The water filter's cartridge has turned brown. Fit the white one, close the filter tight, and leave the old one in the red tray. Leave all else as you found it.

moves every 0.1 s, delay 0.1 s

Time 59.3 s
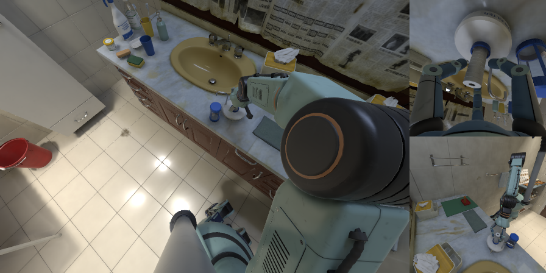C568 R542641357503590544401498511047t500468646i527516646m473515646e541534259

R489469497494492499500t500487500i512507500m488507500
R483485496491487498500
R479497495490485497500
R479501495489485497500
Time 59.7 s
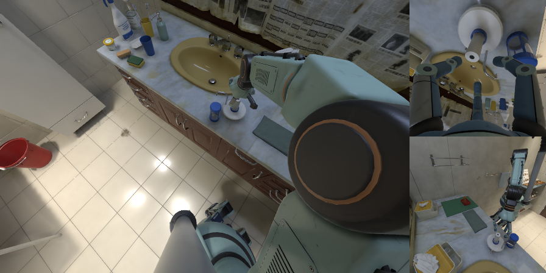C568 R537628355500593537400501499069t500457646i536521646m464521646e539530256

R479502494489484498500
R479503494490485498500
R480503495490485497500
R479503495490485497500
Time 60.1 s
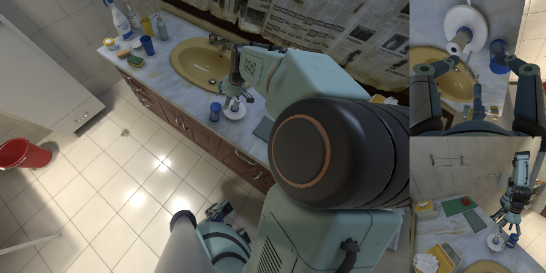C568 R528629352498598521403503475075t500454646i539523646m461522646e535533259

R479503495490485497500
R480503495490485498500
R484503495492488498500
R489502497494492499500
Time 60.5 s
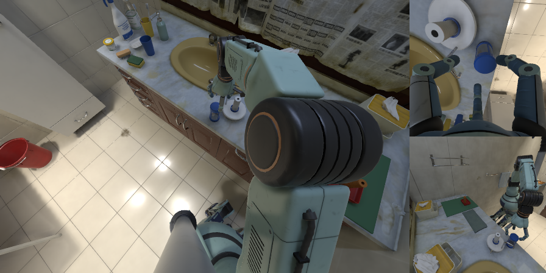C568 R519630350499600506411502454075t500454646i539523646m461522646e529539265

R494501498497496499500
R498501499499498500500
hold
hold
